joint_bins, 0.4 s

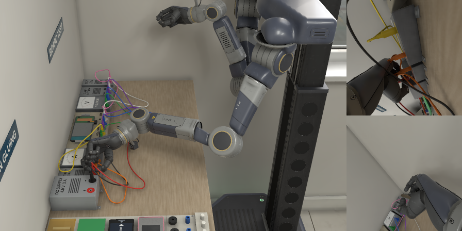R joints -78 40 51 141 -66 -78 71, 434 -195 332, 89 19 -42, 21 -98 0, 10, tips 18 29 107, 18 65 108, 7 43 74, -10 40 66, -21 39 59. L joints 37 42 -73 68 -35 -65 12, 642 360 60, 20 91 -36, -98 21 -2, 0, tips 17 -37 106, 18 -57 109, 7 -45 63, -10 -43 56, -22 -42 51. Torso joints 614. Base. Camera 433 1468 999, -3 -83 -55, -100 3 1

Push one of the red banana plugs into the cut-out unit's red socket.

128 128 128 128 128 128 128 27 128 128 128 128 128 128 128 128 128 128 128 128 128 128 128 128 128 128 128 128 128 128 1 128 128 128 128 128 128 128 128 128 128 128 128 128 128 128 128 128 128 128
